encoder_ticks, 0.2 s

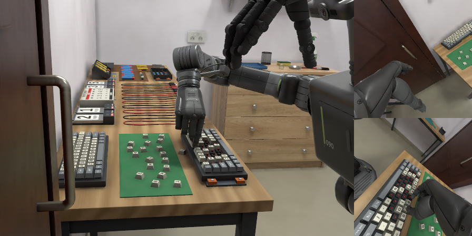R joints 110 48 -78 107 112 -75 -27, 468 -122 48, 1 -10 -100, 5 99 -10, 12, tips 14 27 124, 15 65 126, 6 44 73, -10 41 65, -22 39 59. L joints 153 55 -83 92 97 -106 39, 460 299 321, 0 0 -100, -100 0 0, 96, tips 15 12 123, 21 -106 124, 4 -106 125, -13 -107 122, -28 -104 102. Torso joints 127. Base. Camera 678 793 387, -17 -94 -29, -99 16 4
3303,2594,1156,3264,3323,1190,1740,12,14,27,124,15,65,126,6,44,73,-10,41,65,-22,39,59,3787,2671,1108,3096,3155,840,2490,96,15,12,123,21,-106,124,4,-106,125,-13,-107,122,-28,-104,102,127,0,0,2048

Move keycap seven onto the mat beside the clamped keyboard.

3302,2592,1155,3261,3324,1186,1739,12,15,28,124,15,65,126,6,44,74,-10,41,66,-21,39,59,3787,2669,1108,3092,3155,839,2488,96,15,12,123,21,-106,124,4,-106,125,-13,-107,122,-28,-104,102,126,0,0,2048
